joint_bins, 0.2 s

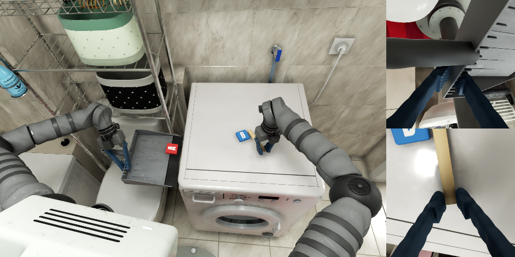R joints 88 23 -102 73 -115 92 -23, 623 -131 40, 0 0 -100, 71 -70 0, 16. L joints 52 81 -71 109 -99 98 15, 325 366 24, -34 -43 -84, 45 -86 26, 2. Camera 88 -157 923, 48 32 -82, 44 -89 -9

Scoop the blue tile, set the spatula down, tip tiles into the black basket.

129 127 128 142 125 128 136 0 128 128 128 128 128 128 128 0
